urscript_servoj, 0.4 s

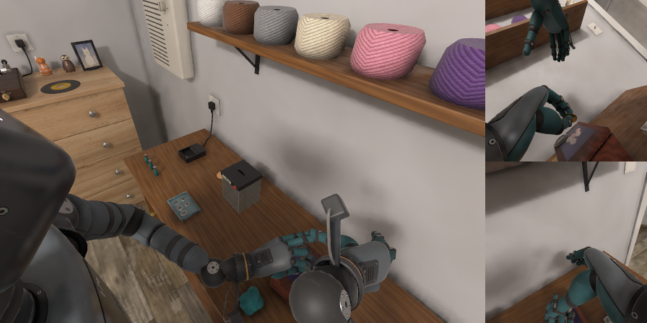R joints 44 32 -34 134 18 -99 110, 490 -92 295, 53 58 -62, 73 -68 -1, 96, tips 15 -12 123, 21 106 124, 4 106 125, -13 107 122, -28 104 102. L joints 27 29 -72 105 120 42 -85, 472 -48 120, 72 -37 -59, -52 27 -81, 1, tips 16 -43 123, 22 -58 126, 4 -61 123, -15 -128 112, -33 -115 94. Torso joints 706. Camera 175 -159 687, 49 59 -64, 78 -62 2
servoj([0.7621, 0.5585, -0.5952, 2.3301, 0.3083, -1.7244, 1.9174]) # right
rq_move(0) # right
set_thumb([0.015, -0.012, 0.123]) # right
set_index([0.021, 0.106, 0.124]) # right
set_middle([0.004, 0.106, 0.125]) # right
set_ring([-0.013, 0.107, 0.122]) # right
set_little([-0.028, 0.104, 0.102]) # right
servoj([0.4771, 0.5040, -1.2581, 1.8408, 2.0889, 0.7276, -1.4773]) # left
rq_move(252) # left
set_thumb([0.016, -0.043, 0.123]) # left
set_index([0.022, -0.058, 0.126]) # left
set_middle([0.004, -0.061, 0.123]) # left
set_ring([-0.015, -0.128, 0.112]) # left
set_little([-0.033, -0.115, 0.094]) # left
set_torso([0.706])

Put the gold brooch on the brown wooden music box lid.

servoj([0.7620, 0.5585, -0.5952, 2.3292, 0.3084, -1.7235, 1.9171]) # right
servoj([0.4700, 0.4807, -1.2563, 1.7809, 2.0375, 0.7084, -1.4257]) # left
rq_move(255) # left
set_thumb([0.017, -0.045, 0.122]) # left
set_index([0.021, -0.056, 0.126]) # left
set_middle([0.004, -0.060, 0.124]) # left
set_little([-0.033, -0.116, 0.093]) # left
